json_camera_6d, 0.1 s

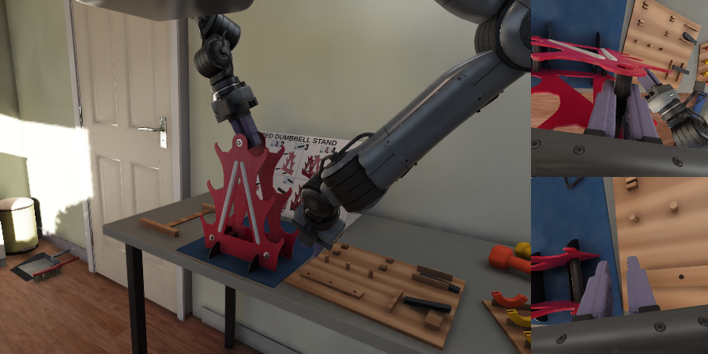R 105 153 755, 0 61 79, 77 51 -39, 20. L -33 -82 805, 41 90 15, 78 -26 -57, 14. Base. Camera 400, 4 -97 -24
{"right": {"position": [0.105, 0.153, 0.755], "rotation": [0.641, -0.608, 0.469, 0.768, 0.507, -0.392], "gripper": 0.020}, "left": {"position": [-0.033, -0.082, 0.805], "rotation": [0.475, -0.356, 0.805, 0.777, -0.260, -0.574], "gripper": 0.014}, "base": [0.000, 0.000, 0.000]}

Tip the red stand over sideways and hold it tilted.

{"right": {"position": [0.105, 0.153, 0.755], "rotation": [0.641, -0.608, 0.468, 0.768, 0.507, -0.392], "gripper": 0.020}, "left": {"position": [-0.036, -0.073, 0.808], "rotation": [0.478, -0.353, 0.804, 0.775, -0.262, -0.575], "gripper": 0.000}, "base": [0.000, 0.000, 0.000]}
